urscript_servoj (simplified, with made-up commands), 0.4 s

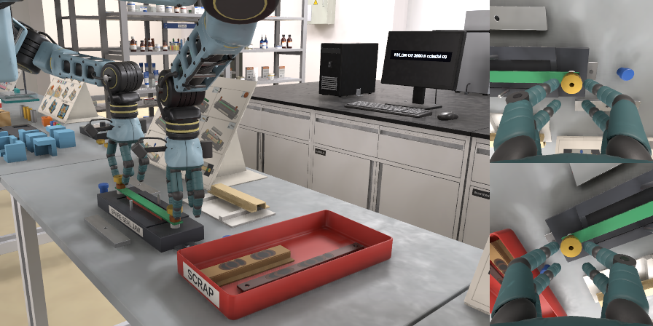R joints 90 37 -124 114 -106 59 -166, 370 -131 920, 0 0 -100, 39 92 0, 33, tips 19 -25 131, 19 25 131, -19 25 131, -19 -25 131. L joints 54 42 -84 113 -121 83 162, 372 120 921, -1 0 -100, 0 100 0, 34, tips 18 25 131, 19 -25 131, -19 -24 131, -19 24 131. Torso joints 831. Base. Camera -53 -843 1232, 60 75 -27, 78 -62 0
right: servoj([1.5657, 0.6468, -2.1609, 1.9925, -1.8439, 1.0358, -2.8935])
right: rq_move(179)
right: set_thumb([0.019, -0.025, 0.131])
right: set_index([0.019, 0.025, 0.131])
right: set_middle([-0.019, 0.025, 0.131])
right: set_ring([-0.019, -0.025, 0.131])
left: servoj([0.9484, 0.7291, -1.4731, 1.9702, -2.1190, 1.4567, 2.8229])
left: rq_move(178)
left: set_thumb([0.018, 0.025, 0.131])
left: set_index([0.019, -0.025, 0.131])
left: set_middle([-0.019, -0.024, 0.131])
left: set_ring([-0.019, 0.024, 0.131])
set_torso([0.831])
set_base([0.000, 0.000, 0.0000])

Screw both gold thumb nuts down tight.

right: servoj([1.5622, 0.6544, -2.1546, 1.9964, -1.8443, 1.0420, -2.8298])
right: rq_move(204)
right: set_thumb([0.019, -0.023, 0.131])
right: set_index([0.019, 0.017, 0.131])
right: set_middle([-0.019, 0.017, 0.131])
right: set_ring([-0.019, -0.017, 0.131])
left: servoj([0.9555, 0.7280, -1.4858, 1.9732, -2.1225, 1.4497, 2.7556])
left: rq_move(204)
left: set_thumb([0.018, 0.018, 0.131])
left: set_index([0.019, -0.019, 0.131])
left: set_middle([-0.019, -0.016, 0.131])
left: set_ring([-0.019, 0.016, 0.131])
set_base([0.000, 0.000, 0.0001])
